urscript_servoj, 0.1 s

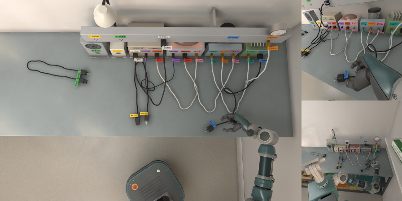R joints -49 44 60 85 103 -71 -5, 243 -564 926, 17 65 -74, 86 -46 -21, 24, tips 15 20 125, 15 74 126, 6 43 74, -10 40 66, -21 39 59. Torso joints 760. Base. Camera 420 -220 2125, 11 -8 -99, -54 -84 0
servoj([-0.8578, 0.7756, 1.0492, 1.4751, 1.8060, -1.2318, -0.0901])
rq_move(192)
set_thumb([0.015, 0.020, 0.125])
set_index([0.015, 0.074, 0.126])
set_middle([0.006, 0.043, 0.074])
set_ring([-0.010, 0.040, 0.066])
set_little([-0.021, 0.039, 0.059])
set_torso([0.760])
set_base([0.000, 0.000, 0.0000])

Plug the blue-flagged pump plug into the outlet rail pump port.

servoj([-0.8176, 0.8571, 0.9980, 1.3738, 1.8397, -1.3273, -0.2169])
rq_move(191)
set_thumb([0.015, 0.020, 0.124])
set_index([0.015, 0.074, 0.125])
set_middle([0.006, 0.044, 0.074])
set_base([0.000, 0.000, 0.0002])
